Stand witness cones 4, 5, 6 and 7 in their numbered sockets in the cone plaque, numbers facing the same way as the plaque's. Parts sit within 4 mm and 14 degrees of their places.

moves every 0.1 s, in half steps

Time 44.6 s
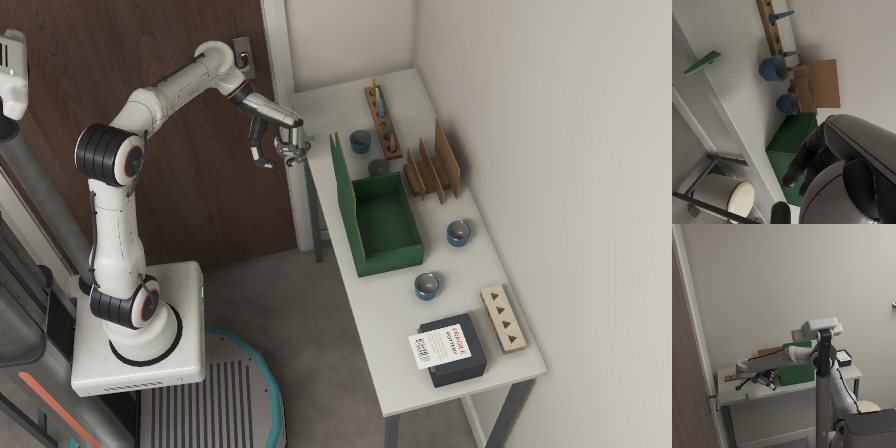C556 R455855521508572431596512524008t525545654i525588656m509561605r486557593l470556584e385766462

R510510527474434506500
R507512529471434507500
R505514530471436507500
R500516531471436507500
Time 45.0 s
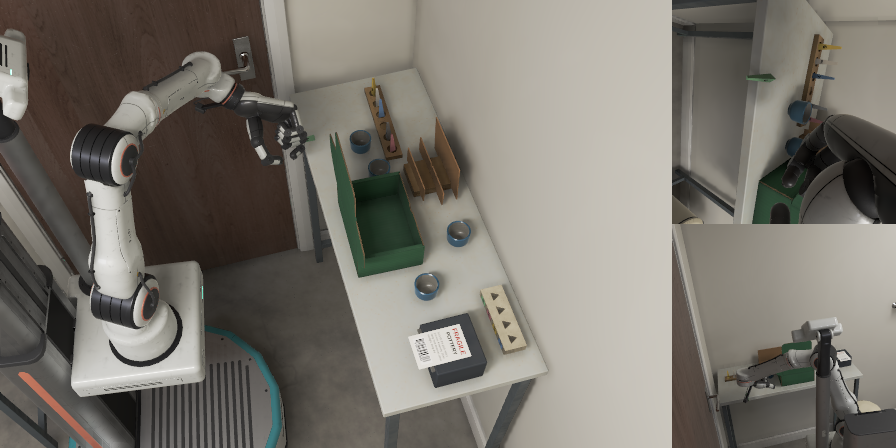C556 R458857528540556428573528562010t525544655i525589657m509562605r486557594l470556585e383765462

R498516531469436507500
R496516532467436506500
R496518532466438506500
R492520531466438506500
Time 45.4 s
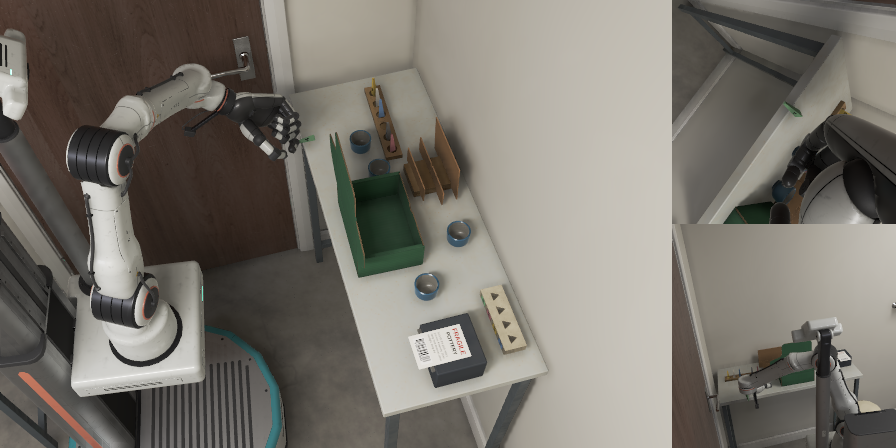C556 R459860537570540441538550578010t525544655i525589657m509562605r486557594l470556585e382765461

R490522531464438505500
R486522530464440503500
R485524527462440503500
R483524525460440502500
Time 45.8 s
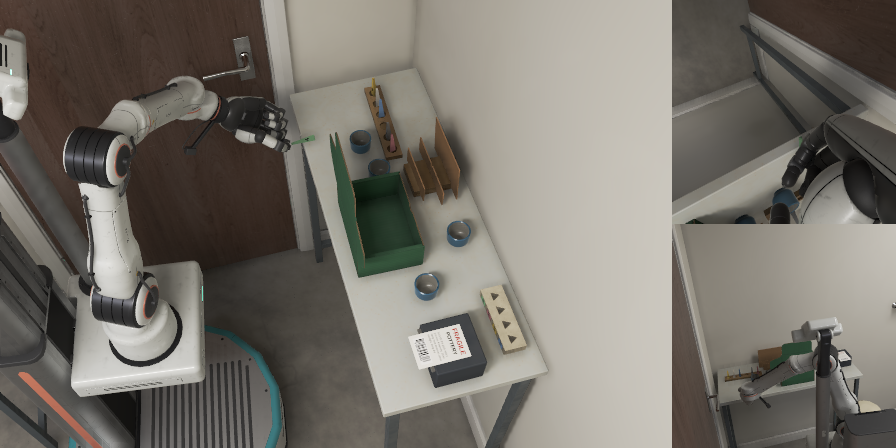C556 R457864545591526469502573568010t525544655i525589657m509562605r486557594l470556585e381764460

R483524525461442500500
R484526523459442498500
R484528521457442497500
R485530519458444496500
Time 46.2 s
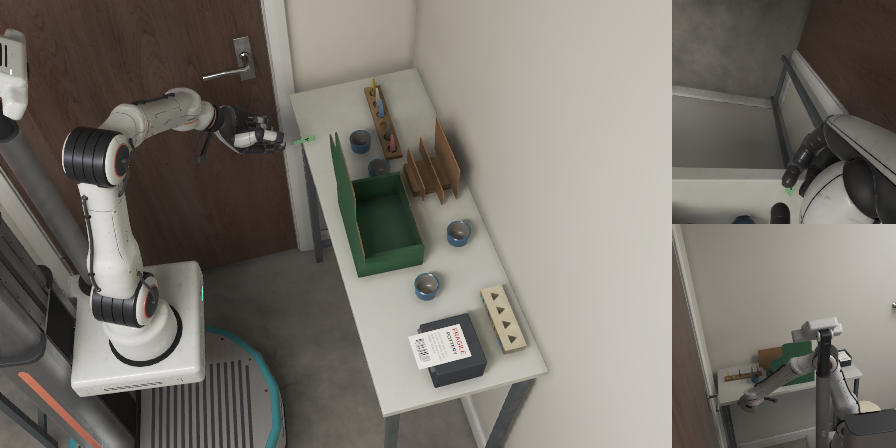C556 R453870552598519504481591537010t525544655i525589657m509562605r486557594l470556585e380764460

R487530519456444493500
R488530515457444491500
R490528514457446491500
R493528513457450489500
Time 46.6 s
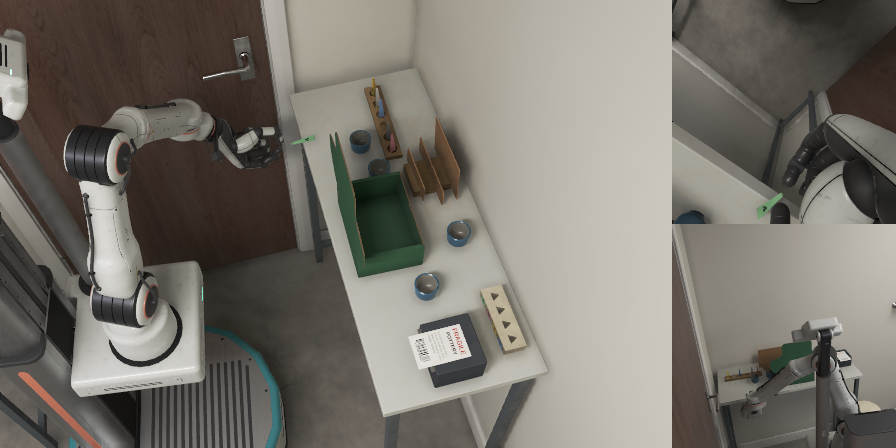C556 R450876558591519537481598497010t525544655i525589657m509562605r486557594l470556585e380765462

R497526512462454488500
R499524510466458487500
R504520507470464488500
R508518508472470489500
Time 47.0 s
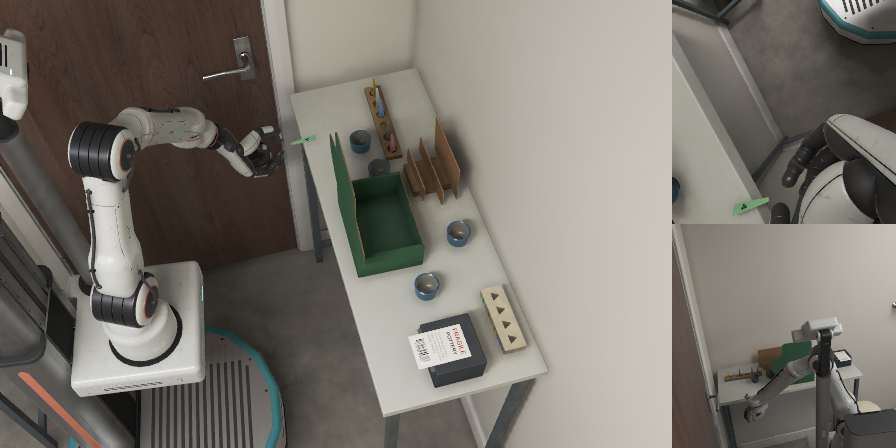C556 R450882562578523558496595468010t525544655i525589657m509562605r486557594l470556585e381766464

R511514507478474490500
R513508507484482492500
R514504503489488493500
hold
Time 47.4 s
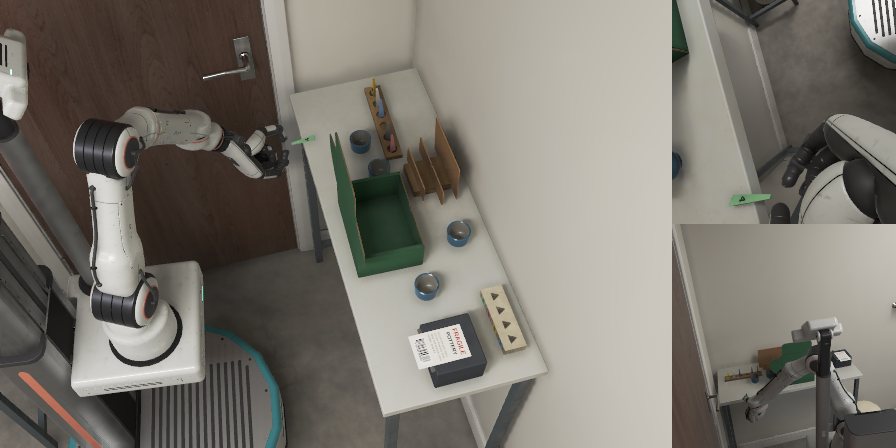C556 R452884564571525565507590457010t525544655i525589657m509562605r486557594l470556585e383767467

R502498499
hold
hold
R510498502502500500500
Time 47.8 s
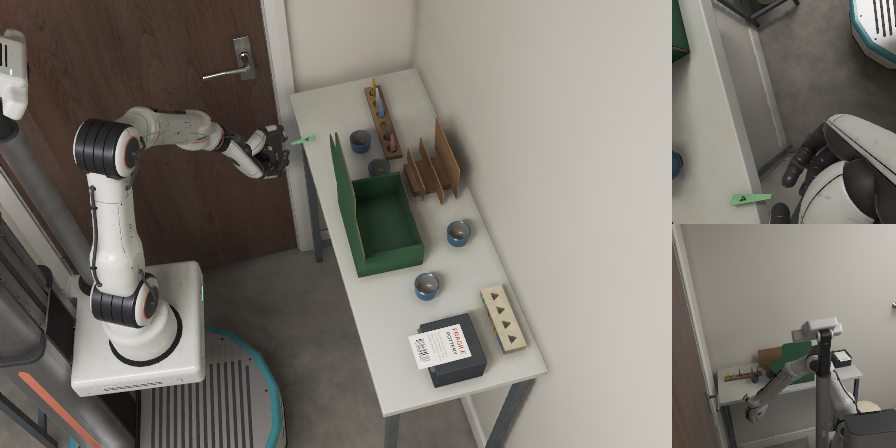C556 R453884564572525565506590458010t525544655i525589657m509562605r486557594l470556585e383767467

R519498507504500501500
R525498508
R525496508
R524496504
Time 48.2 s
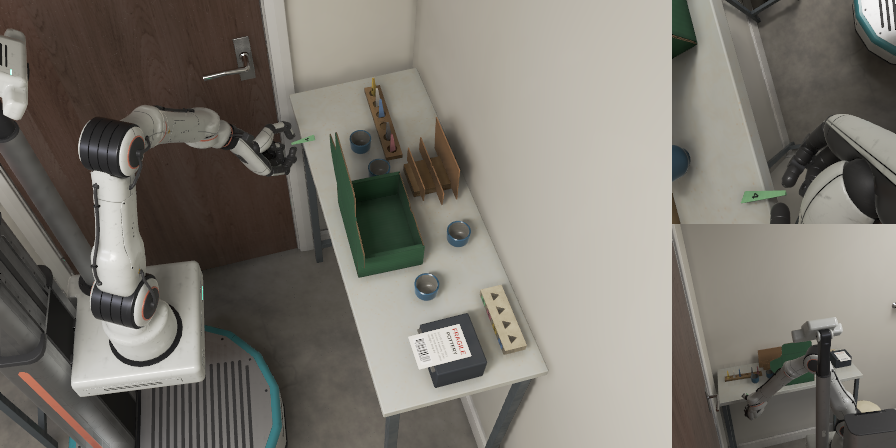C556 R458884566572525565506591459010t525544655i525589657m509562605r486557594l470556585e385768468

R520496503
R510498501
hold
hold
hold
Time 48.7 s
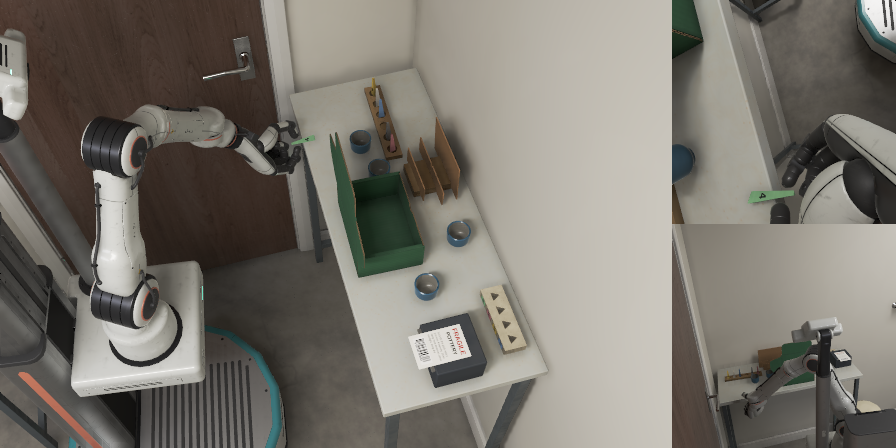C556 R460883567571525566506591459010t525544655i525589657m509562605r486557594l470556585e386768469

R500498498
R502496499t500503500i500497500
Rt500506500i500495500
Ri500495500
Ri501494500
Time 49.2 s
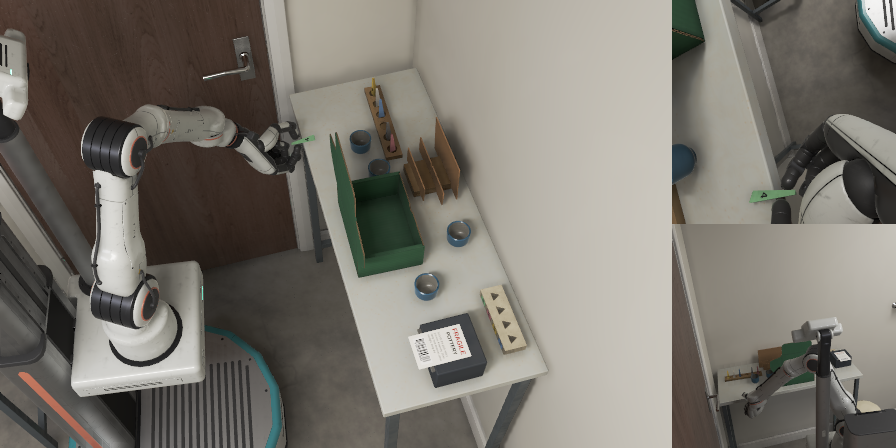C556 R460883567571525566506591459003t525549655i525585657m509562605r486557594l470556585e386768469

Rt500502500i501494500
Rt500502500i501494500
Rt499503500i500494500
Rt499504500i500494500
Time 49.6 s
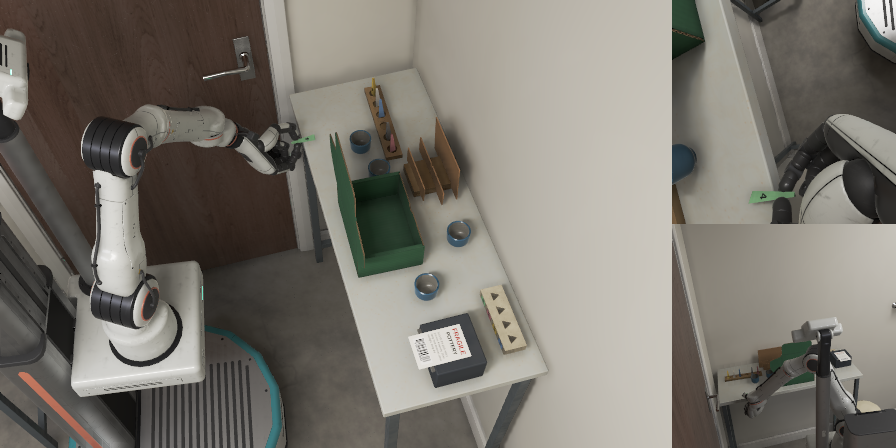C556 R460883567571525565506591459000t524551655i526578658m509561605r486557594l470556585e386768469

Rt500501499i500498499
Rt501502497i500498497m500500497r500500496l500500497
Ri501498497m500499495l501500496
R499488498t501505498i501496498r500500496
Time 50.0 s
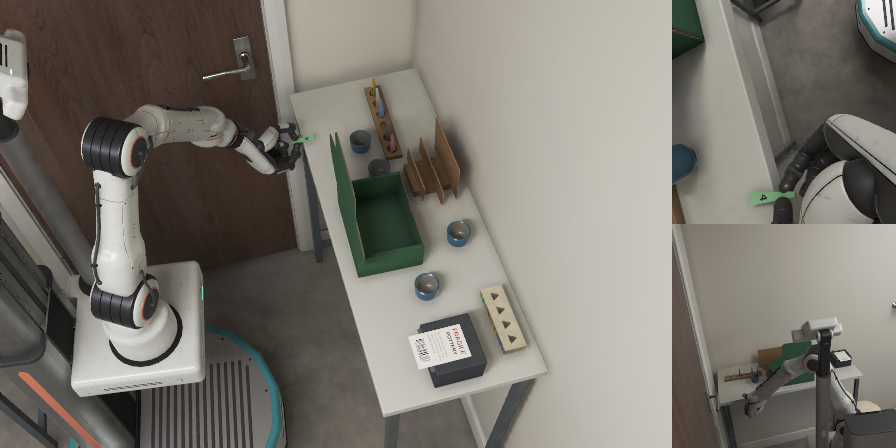C556 R460883567571525565506591459000t524551654i526577656m509561602r486557591l470556582e386768469

R499476498m500500495r500500496l501501496
R500472498
R500476500t501504499m500500496r500501496l500501497
R500486500m500501497l500501497
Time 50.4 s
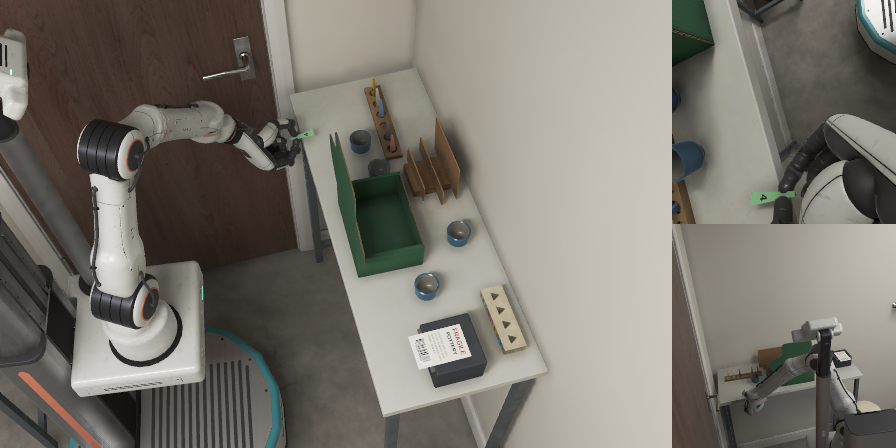C556 R460879567571525566506591459000t524552654i527577657m509561598r486557587l470557578e385767466

R500494498
Rm500501498r499502498
hold
R500496498502502500500
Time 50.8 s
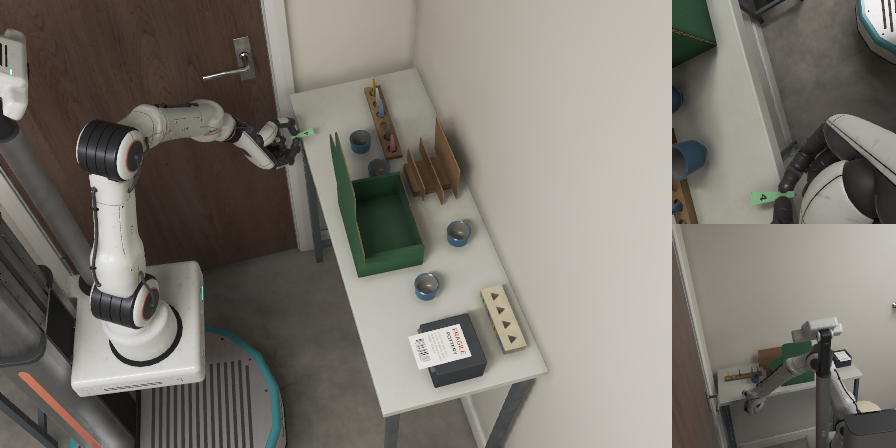C556 R460878567571525565506591459000t524552655i527577657m509562594r486559584l470558576e385767466

R501492496503506503500
R504484493507510506500
R509476490510514511500
R515470489511520515500
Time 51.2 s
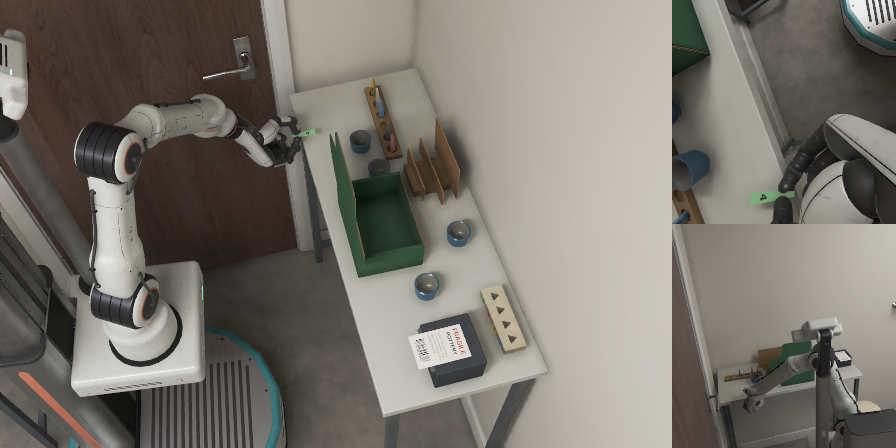C556 R462874565576526560497593464000t524552655i527577657m509562594r486559584l470558576e385766464

R522468487512526517500
R527468484514528518500
R531468483515528516500
R533468484513530516500
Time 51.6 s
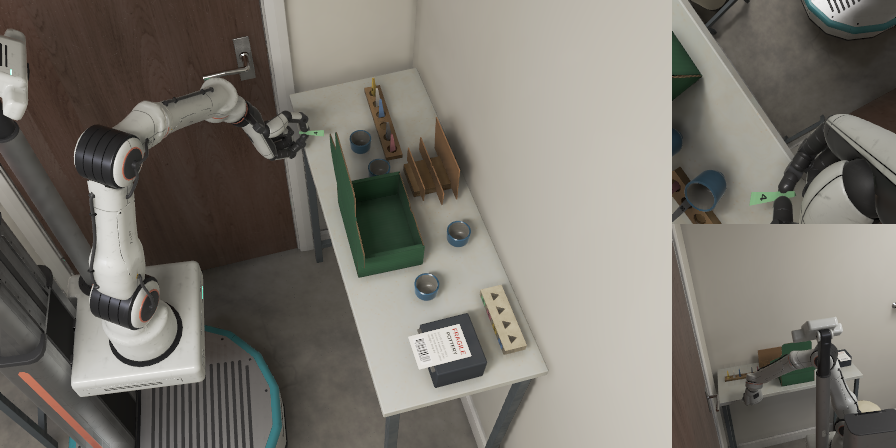C556 R468868561583531546478595476000t524552655i527577657m509562594r486559584l470558576e385765461

R535472484512530517500
R539470485512530517500
R542470482511532515500
R544472482511532515500
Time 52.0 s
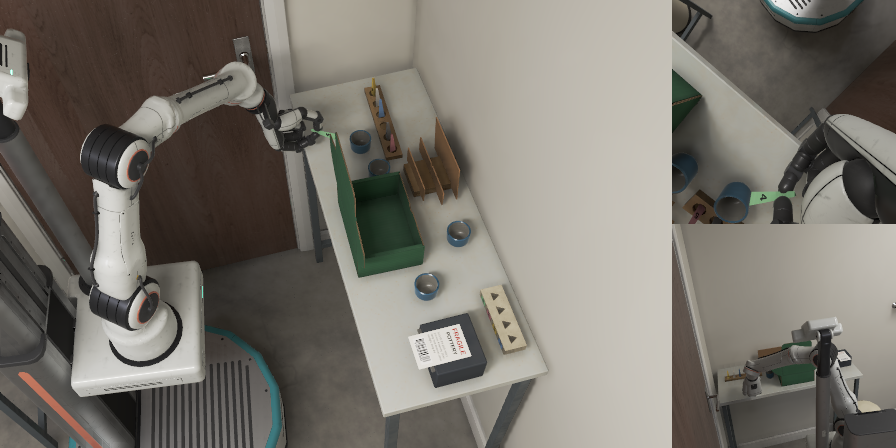C556 R477862557588539529462592491000t524552655i527577657m509562594r486559584l470558576e388766461

R544472482511532513500
R546472481511532513500
R547474479509532515500
R547474479509532515500
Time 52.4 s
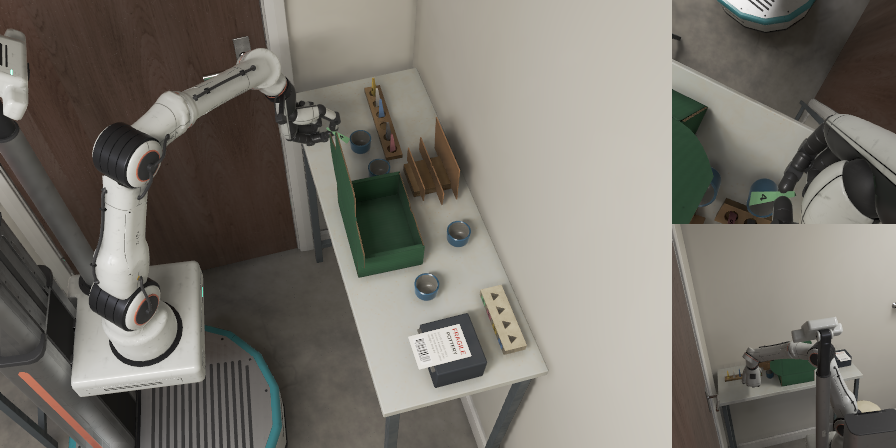C556 R487857552587547511452587508000t524552655i527577657m509562594r486559584l470558576e393767463

R547474479509532513500
R547472477509532513500
R548474475507534512500
R548474473507534512500
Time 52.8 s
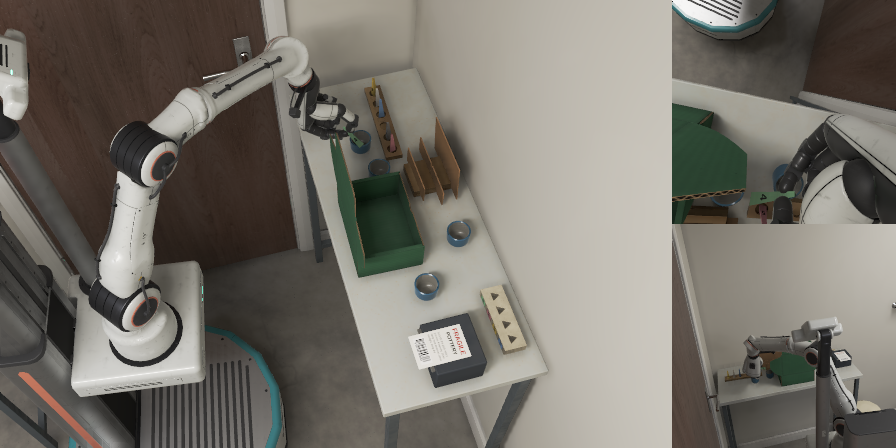C556 R497852546582556493447581526000t524552655i527577657m509562594r486559584l470558576e400770466

R549476471507532512500
R550474467507532512500
R551476463509532513500
R553476456509532513500
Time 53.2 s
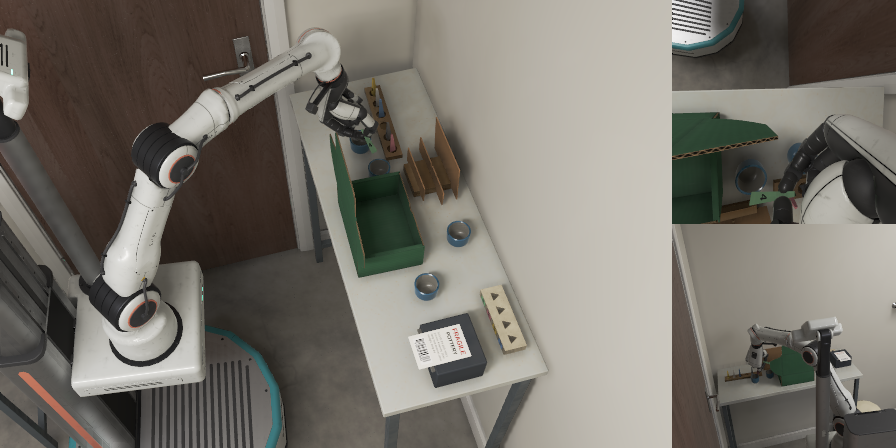C556 R508848538572566478447573544000t524552655i527577657m509562594r486559584l470558576e408775468

R558478442511532513500
R562482433514530512500
R567490422516524510500
R567496416518518509500
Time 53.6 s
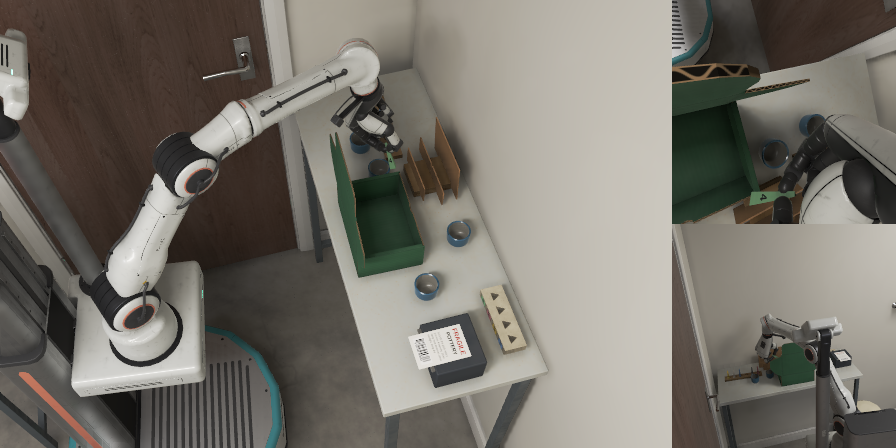C556 R522846523560575472451562562000t524552655i527577657m509562594r486559584l470558576e417778465

R566500411521516507500
R563502413521514505500
R563504413522514503500
R564506411522516502500
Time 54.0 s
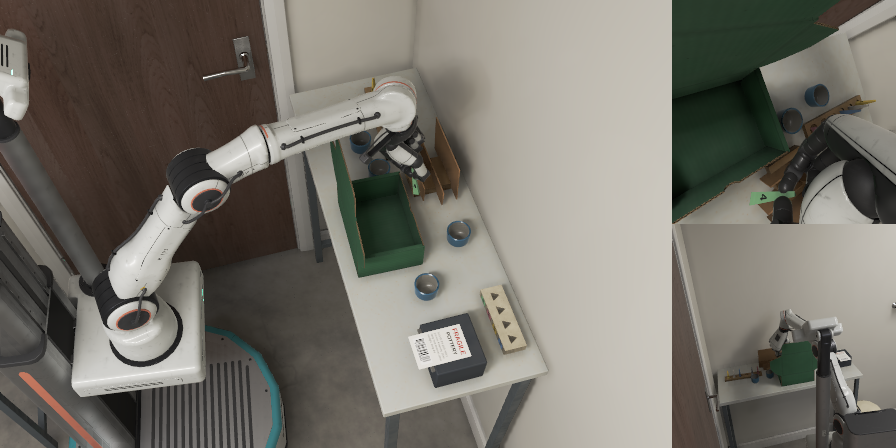C556 R536847505553582478457548576000t524552655i527577657m509562594r486559584l470558576e424779456

R562508409525518498500
R560508410526520496500
R558508409526520496500
R558510409526522496500
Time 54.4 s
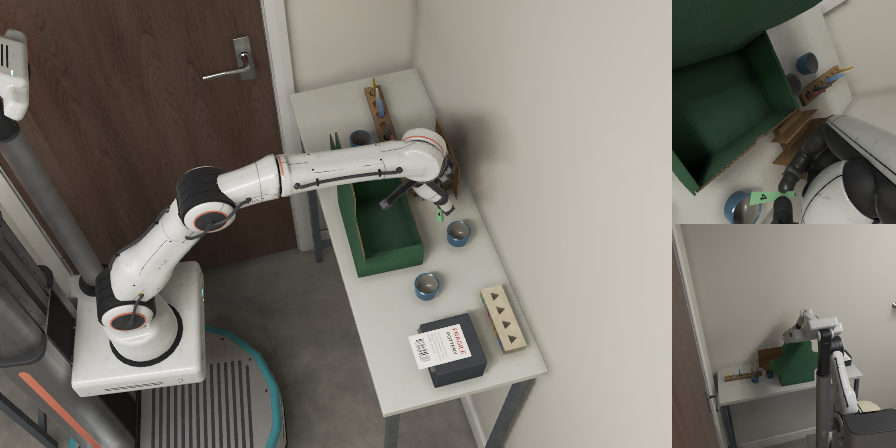C556 R547849488551585486468535588000t524552655i527577657m509562594r486559584l470558576e429780446

R558512408526524494500
R558512409526522494500
R556512409526522494500
R556512409528524495500
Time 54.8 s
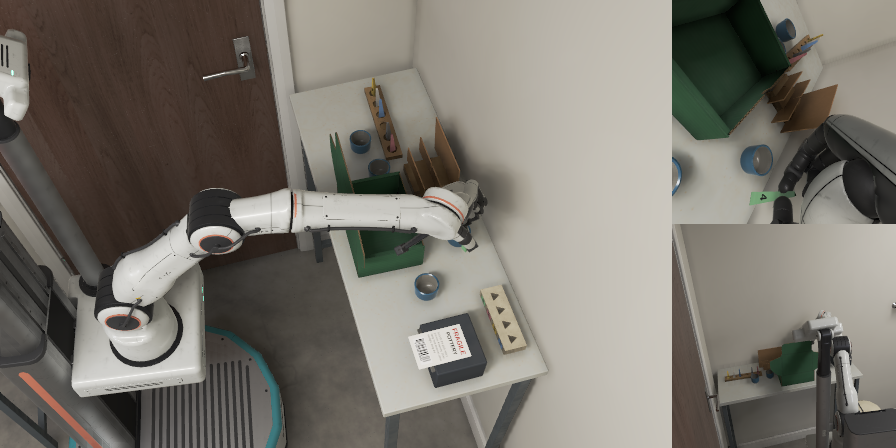C556 R562853467551586495487514598000t524552655i527577657m509562594r486559584l470558576e434783436

R556518409528524495500
R555522413528522495500
R548528424526520496500
R539532436521518499500
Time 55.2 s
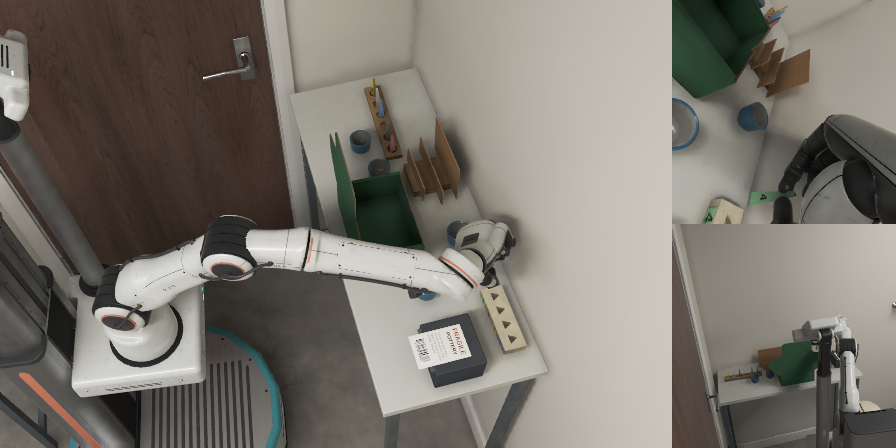C556 R574858449552585504503494600000t524552655i527577657m509562594r486559584l470558576e440790426

R527534459513512499500
R515528481507506498500
R503516495502504499500
hold
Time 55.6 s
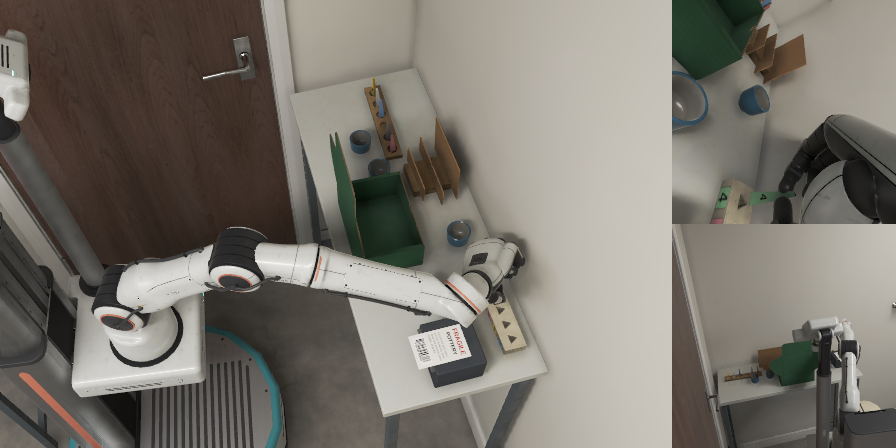C556 R577863445552585506508489599000t524552655i527577657m509562594r486559584l470558576e444794422

R498498501
hold
R498500501
R498508500
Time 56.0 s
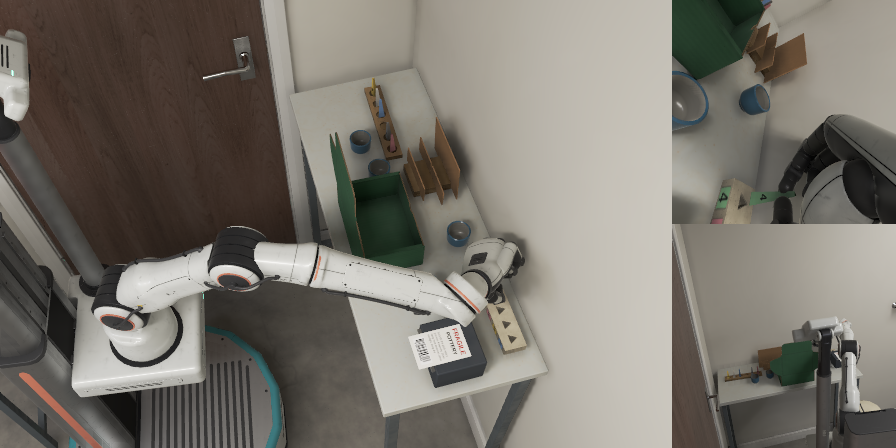C556 R577863445552585505508489599000t524552655i527577657m509562594r486559584l470558576e443794422

R499518498500502498500
R499522498
R498518500
R498516500
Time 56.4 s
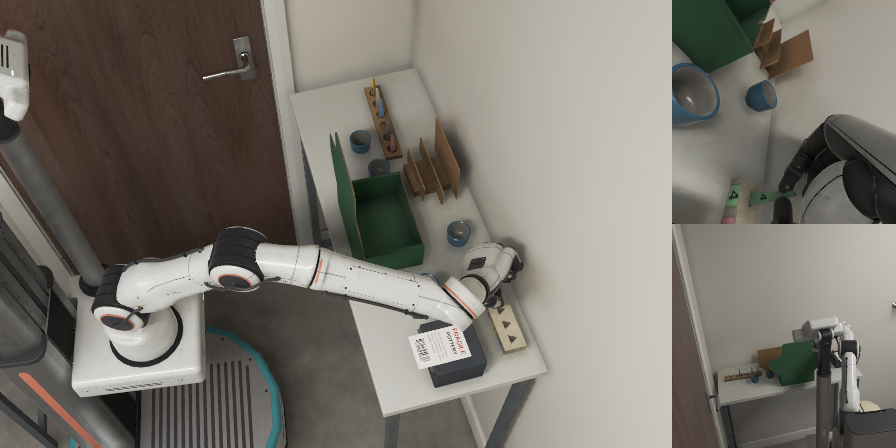C556 R577868445553585505509489599000t524552655i527577657m509562594r486559584l470558576e444794422

R498514500
R498508500
hold
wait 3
R498498501
